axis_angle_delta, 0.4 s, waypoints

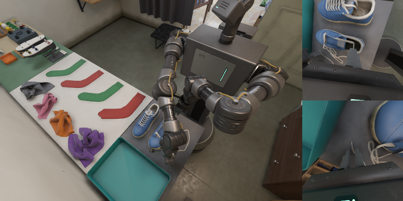R 585 65 35, 1 1 -100, -64 -77 -2, 14. L 373 -47 140, 27 -24 -93, -96 -7 -26, 0. Base. Camera 767 147 920, -41 -39 -83, -65 76 -4

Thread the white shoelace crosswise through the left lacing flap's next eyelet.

right position: 0.1 0.0 -2.0; rotation: -0.08 -0.39 -0.92 0.9
left position: 0.0 0.0 0.0; gripper: 0.0
base: 0.0 0.0 0.0
